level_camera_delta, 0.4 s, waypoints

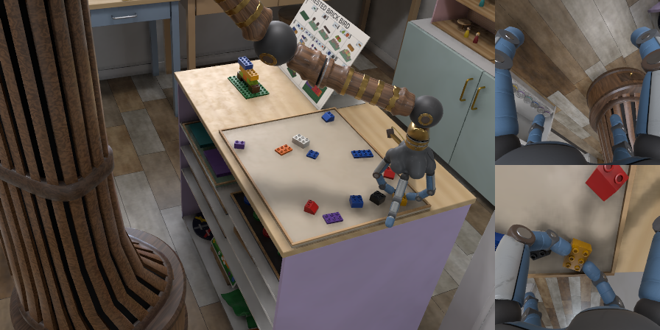R 484 984 1122, 0 100 0, 91 0 -42, 32, tips 0 -26 163, 145 0 159, 0 26 163, -139 0 163. L -675 1146 1787, 0 100 0, 86 0 51, 195, tips 0 110 179, 110 0 179, 0 -110 179, -110 0 179. Base. Camera 1787, 3 62 78, 100 -5 0

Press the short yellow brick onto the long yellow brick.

R499500500500503500478t500513491i495500504m500479485r499500498 L500500500 B500500500
